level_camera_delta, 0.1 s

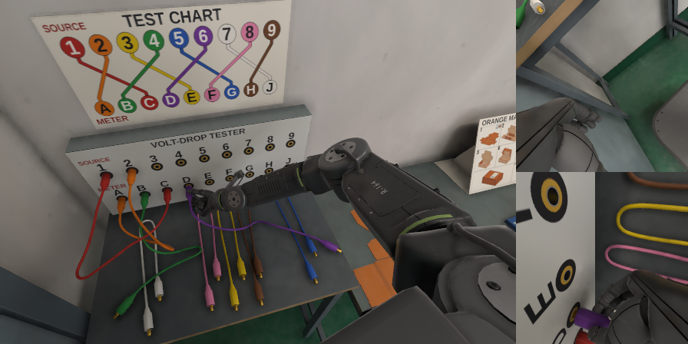R -206 600 467, -93 -8 37, -9 100 0, 13, tips 11 27 103, 18 52 105, 6 53 104, -9 36 47, -18 35 43. L -232 781 -110, 9 94 -33, 37 -34 -86, 81, tips 13 10 103, 18 -89 104, 3 -90 105, -11 -90 102, -24 -88 86. Base. Head -26 47. Camera 1574, 0 73 68, 100 0 0

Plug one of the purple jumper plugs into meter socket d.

R496497515500501500487t507535481i498481492m498481491r500500500l500500500 L500500500500500500500t500500500 B500500500
